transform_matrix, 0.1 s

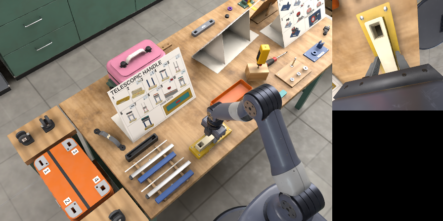R 514 -76 859, 0 0 -100, -100 0 0, 46. Base. Camera 109 549 2189, 42 -35 -84, -65 -76 0
matrix: 0.000 -1.000 -0.002 0.514 -1.000 0.000 -0.004 -0.076 0.004 0.002 -1.000 0.859; gripper: 0.046
base: 0.000 0.000 0.000

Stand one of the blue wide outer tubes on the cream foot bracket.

matrix: 0.000 -1.000 -0.001 0.514 -1.000 0.000 -0.004 -0.076 0.004 0.001 -1.000 0.864
